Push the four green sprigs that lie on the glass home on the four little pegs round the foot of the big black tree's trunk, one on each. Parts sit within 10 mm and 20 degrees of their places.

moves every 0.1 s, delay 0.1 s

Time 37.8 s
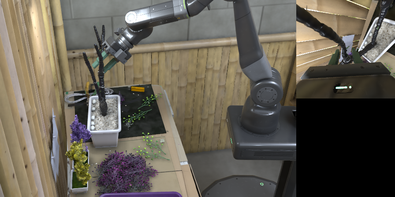C536 R448716590429564470554577534040e565627583

hold
hold
R501498499e503505499
Re506510498
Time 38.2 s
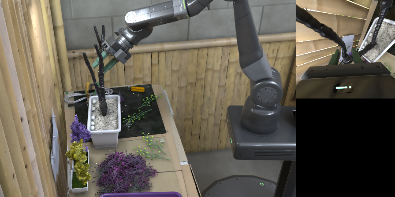C536 R448716590429564470554577534040e565627583

Re508513498
Re508514498
Re508514498
R501498500500500500500e507514498
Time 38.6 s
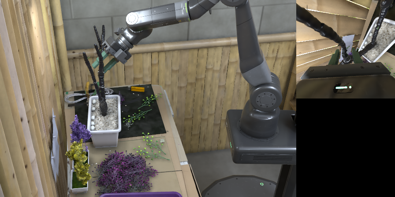C536 R448716590429564470555577534040e568632582

Re507514499
R501500500e505512499
Re504509499
hold
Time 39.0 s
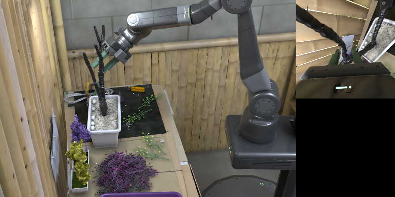C536 R448716590429564470555577534040e571638582

hold
hold
hold
hold
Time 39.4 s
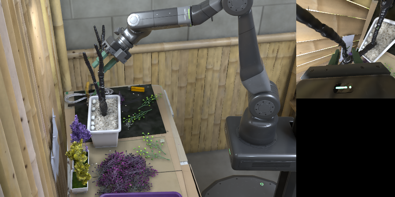C536 R448716590429564470555577534040e571639581

hold
hold
hold
hold
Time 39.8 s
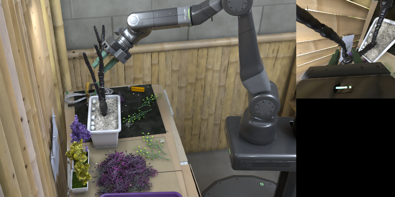C536 R448716590429564470555577534040e571639581

hold
hold
hold
hold
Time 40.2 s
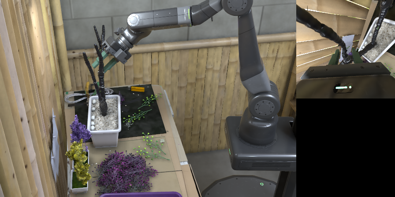C536 R448716590429564470555577534040e571639581

hold
R501499499
R501499498500500500460
hold
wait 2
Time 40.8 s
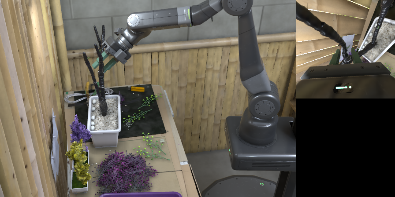C536 R448716589429564470555577534025e571639581

hold
hold
hold
R501498500
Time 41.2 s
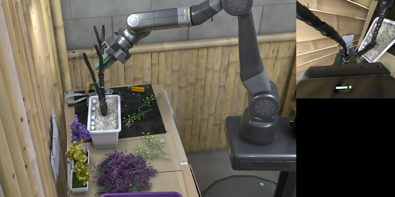C536 R448716589429564471555576535019e571639581

R501496500
R501494500
R501493499
R501491499
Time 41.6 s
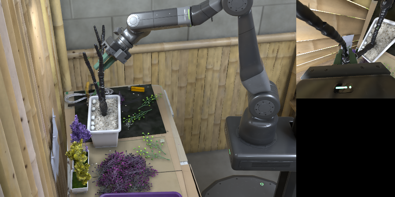C536 R448716589430565471555576535019e571639581

R501489500
R501488500
R501486500
R502485500
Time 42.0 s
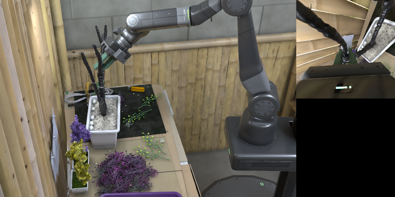C536 R448716589430566471556575535019e571639581

R503485500
R503486500
hold
hold
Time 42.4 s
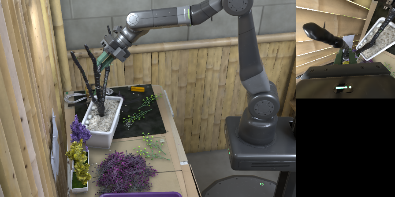C536 R447714589430565471556575535017e572639581

R503489501
hold
hold
hold
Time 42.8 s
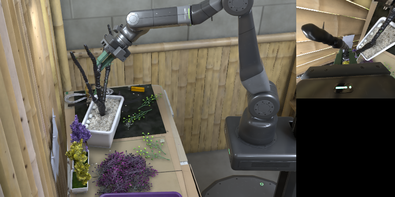C536 R447714589430565471556575535017e572639581

hold
hold
hold
R503490500
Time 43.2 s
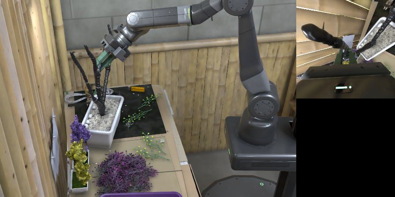C536 R448714589430565471556575535017e572638581

hold
hold
hold
hold
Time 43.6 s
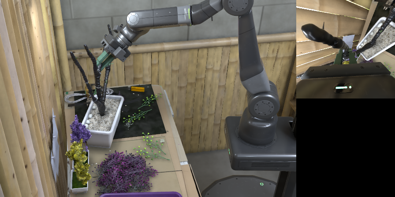C536 R447714589430565471556575535017e572638581

hold
hold
hold
hold
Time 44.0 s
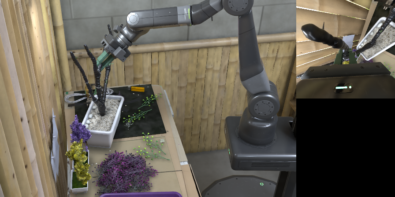C536 R448714589430565471556575535017e572638581

hold
hold
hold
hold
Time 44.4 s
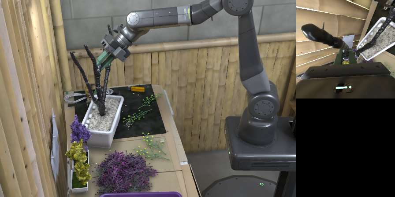C536 R447714589430565471556575535017e572638581

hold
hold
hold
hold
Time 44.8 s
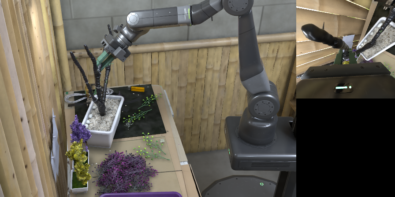C536 R448714589430565471556575535017e572638581

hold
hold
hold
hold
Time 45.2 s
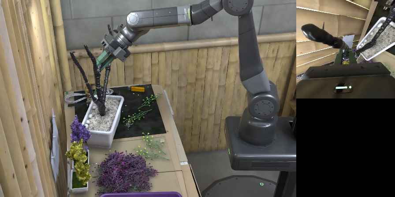C536 R448714589430565471556575535017e572638581

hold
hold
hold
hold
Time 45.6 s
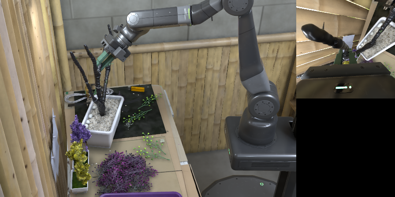C536 R448714589430565471556575535017e572638581

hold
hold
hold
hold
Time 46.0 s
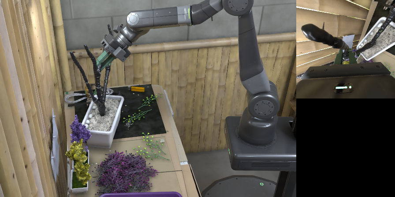C536 R448714589430565471556575535017e572638581

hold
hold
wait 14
R503489500
hold
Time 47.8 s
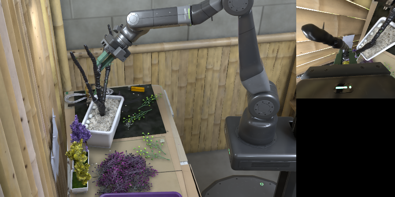C536 R448714589430565471556575535017e572638581

R503488500
R503488500
R503488500
R503488500
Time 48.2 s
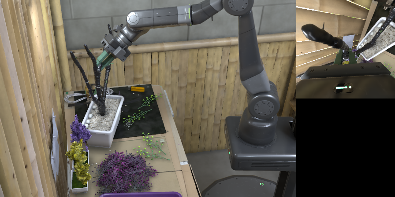C536 R448714589430565471556575535017e573638581

hold
R502488501
hold
hold
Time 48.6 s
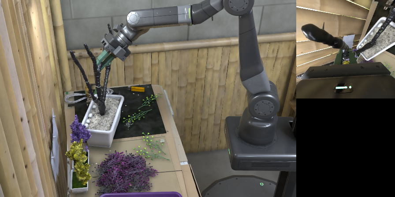C536 R448713589430565471556575535017e573638581

R503490500
hold
hold
hold
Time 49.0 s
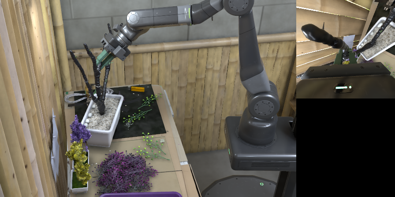C536 R447713589430565472556575535017e573638581

hold
hold
hold
hold
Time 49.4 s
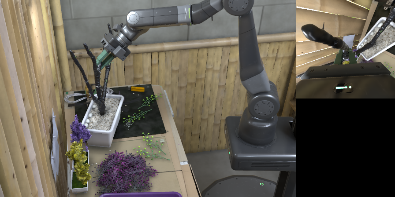C536 R447713589430565471556575535017e573638581

hold
hold
hold
hold
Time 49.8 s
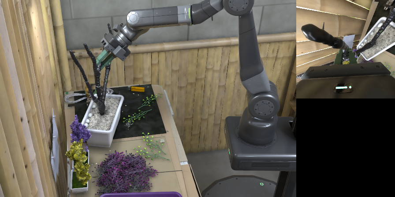C536 R447713589430565471556575535017e573638581

hold
hold
R505489501498501502500
R506488502498502501500
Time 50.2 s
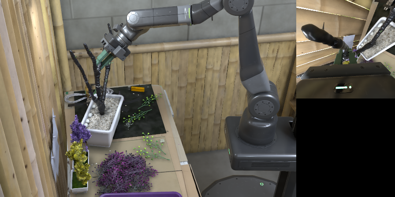C536 R447713589430565472556575535017e573638581

R507487504498502501500
R508487504498502501500
R511480506498503502500
R511479506498504503500
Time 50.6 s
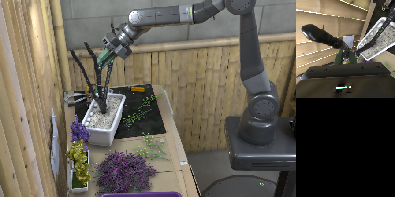C536 R449712591429565473557575533017e575638580

R511482507498505503500
R510487506498506502500
R510487506498507501500
R511486506498509501500
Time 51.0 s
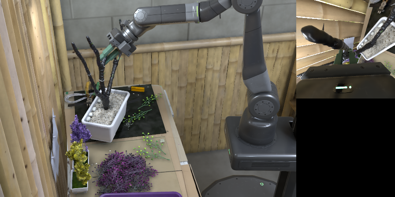C536 R452709593427564478558576528017e580636580

R510487505499512502500
R508489504499513502500
R506490502499513502500
R505490502499512502500
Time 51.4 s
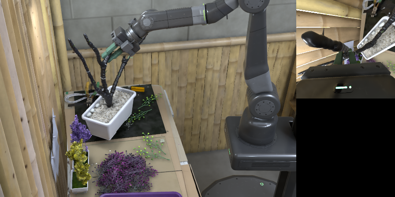C536 R455708596424565491563576518018e584635578

R505490502499512502500
R506490501498511502500
R506490501498510502500
R505490501499510502500
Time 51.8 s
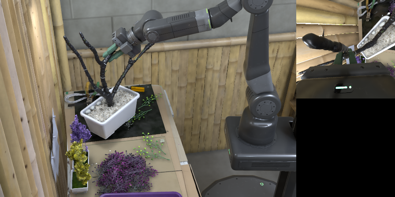C536 R456708597424565505565576506018e586635576

R505491501499510502500
R505490501499511502500
R506490500500511502500
R506490500500512503500
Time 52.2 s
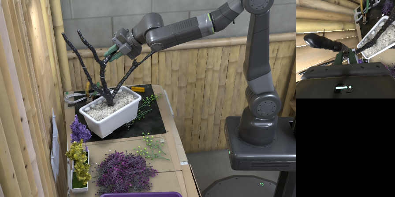C536 R457708598426565517565575495017e586635575

R505491500499513502500
R504491499499514502500
R504491498500514502500
R503489497500514503500
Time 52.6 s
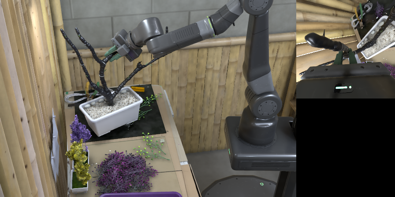C536 R459708598431565532563575482018e584635574

R503488495500514503500
R502489493500514502500
R501490493500514502500
R500490493500514503500
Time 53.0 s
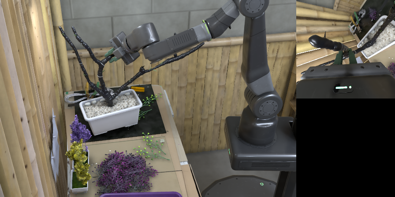C536 R459708597440565546558575468018e579636572

R500490492501514503500
R500498494502515500500
R501491492502515499500
R500490492502514499500
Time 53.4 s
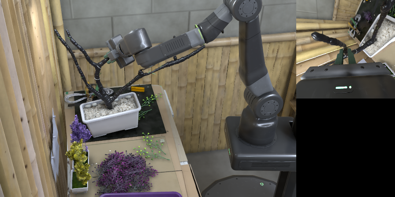C536 R458707594451565558548576456013e572639568

R500489493502514501500
R501490492502515501500
R501490492503515501500
R500491492503514501500
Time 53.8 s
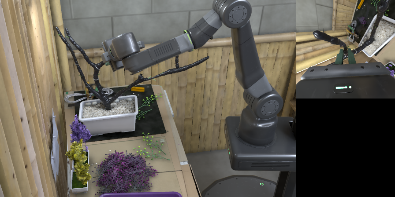C536 R457708592466566567538575446013e564642564

R500492493502513501500
R500494495502511500500
R501495495502509500500
R500497496502508500500
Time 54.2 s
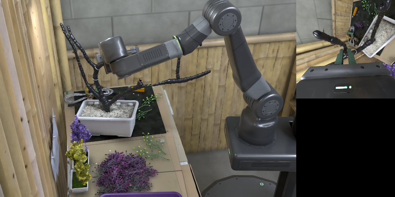C536 R456708589479566572527575440013e556647561

R500497497502507499500
R500498498502506499500
R500498498502505500500
R500498499502504500500
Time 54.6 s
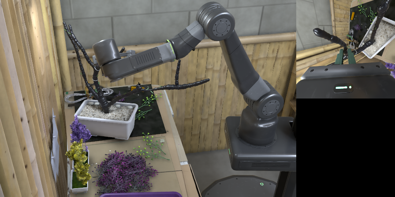C536 R456708587489565575519575437013e551650558

R500499500
R500500501
R500502502
R500503502
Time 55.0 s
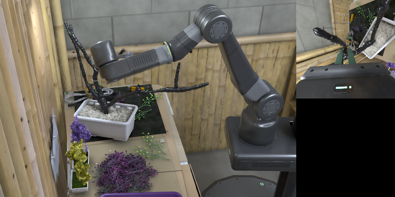C536 R456708586492565576517576437013e549652558

R500505503
R499506503
R499507503
R499508503
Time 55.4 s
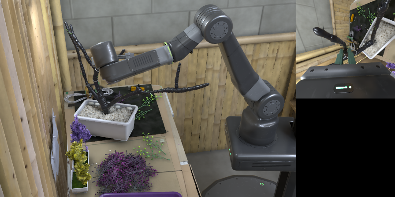C536 R456708586492564576516577438013e549652557

R498510504
R498511505
R497512505
R497514505
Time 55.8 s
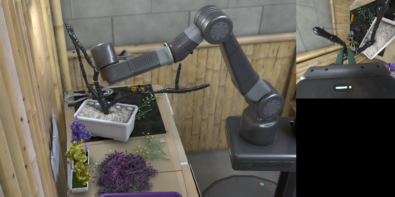C536 R457708586492563577516577438013e549652557

R496515505
R496516506
hold
hold
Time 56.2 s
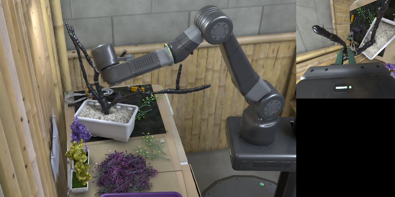C536 R457709585492563577516577439013e548652557

hold
hold
hold
hold
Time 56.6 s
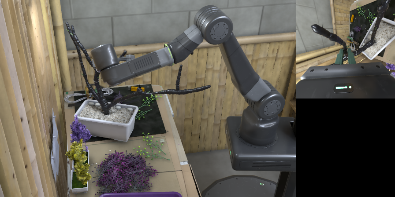C536 R457709586492563577516577439013e548652557

hold
hold
hold
hold
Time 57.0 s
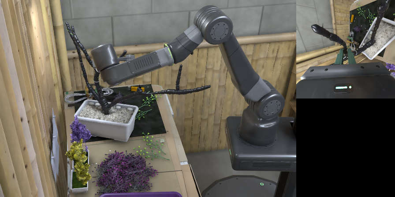C536 R457709586492563577516577439013e548652557

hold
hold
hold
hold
